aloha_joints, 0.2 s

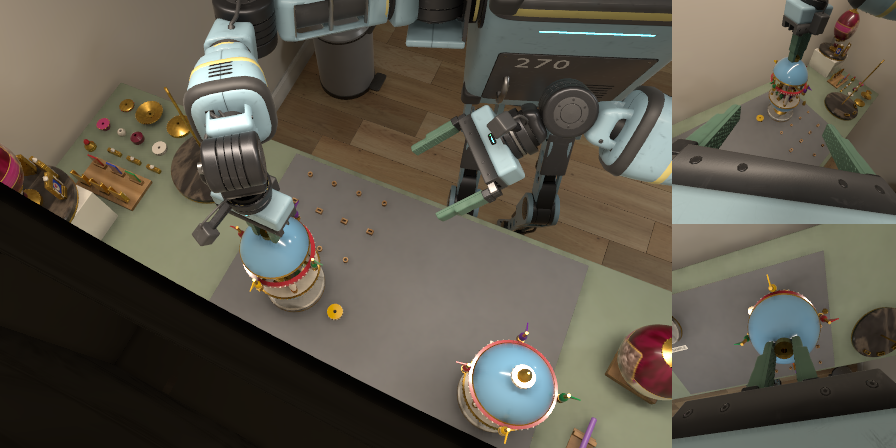R joints 131 68 -101 86 96 -100 37, 485 -487 293, 2 -2 -100, -33 -94 1, 23. L joints 110 2 -81 106 -127 52 -131, 397 -232 345, 33 -80 -49, -93 -38 -1, 110. Torso joints 467. Base. Camera 791 -258 1051, -39 -14 -91, -14 99 -9
[1.926, 0.043, -1.410, 1.859, -2.222, 0.908, -2.292, 1.00, 2.289, 1.184, -1.757, 1.500, 1.683, -1.741, 0.646, 0.21, 0.467, 0.000, 0.000, 0.000]

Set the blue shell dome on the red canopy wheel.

[1.927, 0.043, -1.410, 1.860, -2.222, 0.908, -2.292, 1.00, 2.319, 1.185, -1.812, 1.509, 1.695, -1.714, 0.648, 0.15, 0.467, 0.000, 0.000, 0.000]
